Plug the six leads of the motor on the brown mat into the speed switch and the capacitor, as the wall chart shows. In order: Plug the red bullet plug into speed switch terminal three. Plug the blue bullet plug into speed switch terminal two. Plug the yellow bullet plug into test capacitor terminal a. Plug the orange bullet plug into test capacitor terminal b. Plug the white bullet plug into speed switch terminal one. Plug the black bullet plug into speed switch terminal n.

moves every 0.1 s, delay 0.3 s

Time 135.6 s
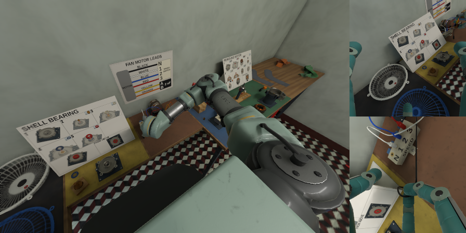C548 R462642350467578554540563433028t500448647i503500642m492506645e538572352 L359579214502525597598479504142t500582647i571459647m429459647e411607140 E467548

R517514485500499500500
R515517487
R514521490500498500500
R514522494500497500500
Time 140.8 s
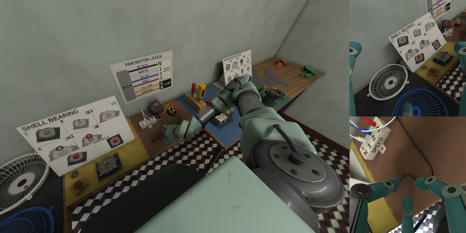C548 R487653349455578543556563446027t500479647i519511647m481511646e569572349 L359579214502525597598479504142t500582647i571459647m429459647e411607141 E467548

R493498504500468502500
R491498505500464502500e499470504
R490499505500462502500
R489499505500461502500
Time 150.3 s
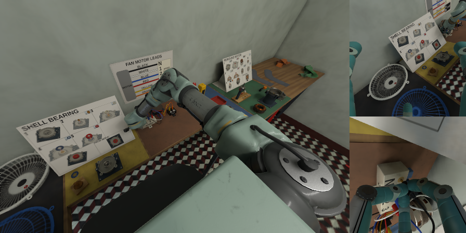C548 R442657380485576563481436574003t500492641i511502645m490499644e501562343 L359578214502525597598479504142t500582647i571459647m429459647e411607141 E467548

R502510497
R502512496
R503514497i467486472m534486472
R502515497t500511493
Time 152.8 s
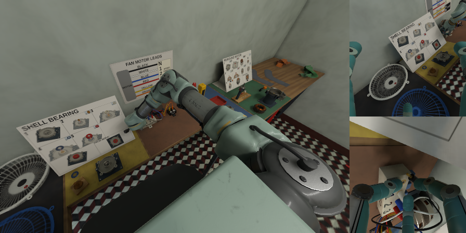C548 R442658379484576564482434573023t500481646i516510647m483511647e501563343 L359578214502525597598479504142t500582647i571459647m429459647e411607141 E467548

R501494501506500501500t500495501m501498499
R501495501505500501500t500498500m502498499
Rt500501500
Rt500505499
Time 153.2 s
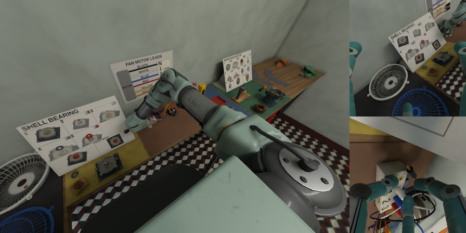C548 R442656379484572568482430569029t500474649i516510647m481512647e500562342 L359578214502525597598479504142t500582647i571459647m429459647e411607141 E467548

Rt500507498
Rt500506498
hold
hold
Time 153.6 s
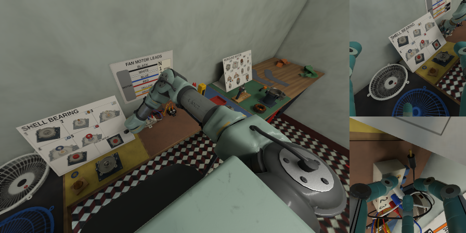C548 R442656380483570570483428567025t500477648i516510647m483510647e499562342 L359578214502525597598479504142t500582647i571459647m429459647e411607140 E467548

hold
hold
hold
hold
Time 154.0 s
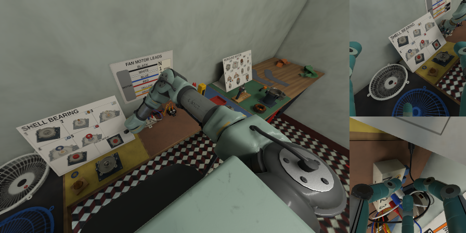C548 R442656380483570570483428567023t500480647i516510647m483510647e499562342 L359578214502525597598479504142t500582647i571459647m429459647e411607141 E467548

hold
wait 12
R503495495t500498500i502501500m498501500
R505492490498499500500
R506486485496497500500
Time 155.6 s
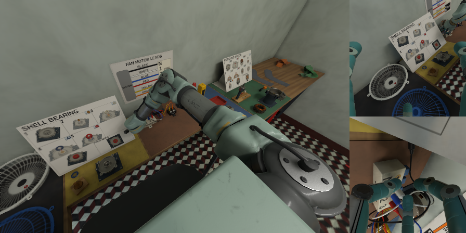C548 R442656380483570570483428567023t500480647i516510647m483510647e499562342 L359578214502525597598479504142t500582647i571459647m429459647e411607141 E467548

R507483483492495500500
R508479483487491500500
R510477485483489499500e537476517
R511476490481487499500e546482519
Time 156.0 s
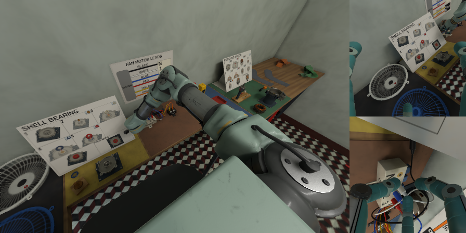C548 R443653376482572567481431569027t500478647i518511647m481511647e501558343 L359578214502525597598479504142t500582647i571459647m429459647e412607141 E467548

R511478494481487499500e546488517
R510482499483488500500e542496514
R508485502485490500500e531496509
Re518498505
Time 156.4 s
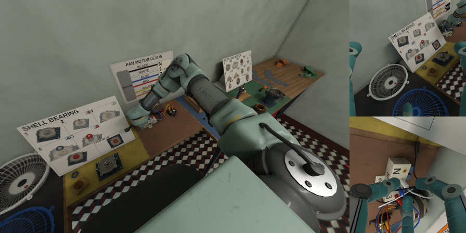C548 R446647372476583549471445578027t500478647i518511647m481511647e514551349 L359579214502525597598479504142t500582647i571459647m429459647e411607141 E467548

R503494502
R501497500498499500500
hold
hold
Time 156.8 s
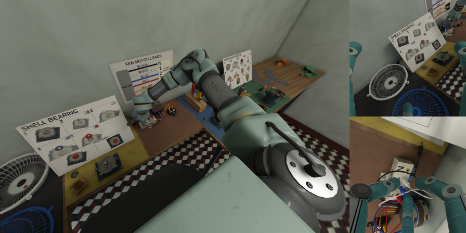C548 R447643372472589536464456582027t500478647i518511647m481511647e522550351 L359578214502525597598479504142t500582647i571459647m429459647e411606140 E467548

hold
hold
hold
hold
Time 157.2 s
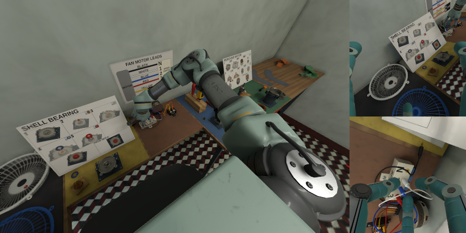C548 R447643372472589535463456582027t500478647i518511647m481511647e522550351 L359578214502525597598479504142t500582647i571459647m429459647e411607140 E467548

hold
hold
hold
hold
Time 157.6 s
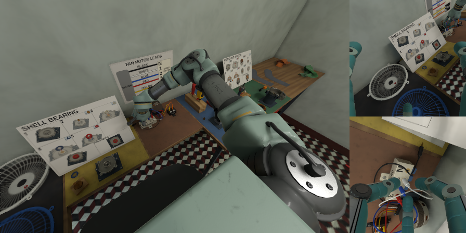C548 R447643372472589535463456582027t500478647i518511647m481511647e522550351 L359578214502525597598479504142t500582647i571459647m429459647e411607140 E467548

hold
hold
hold
hold
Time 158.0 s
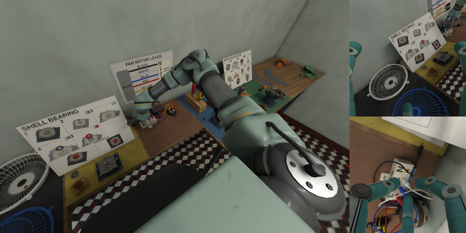C548 R447643372472589535463456582027t500478647i518511647m481511647e522550351 L359578214502525597598479504142t500582647i571459647m429459647e411607140 E467548

hold
hold
hold
hold
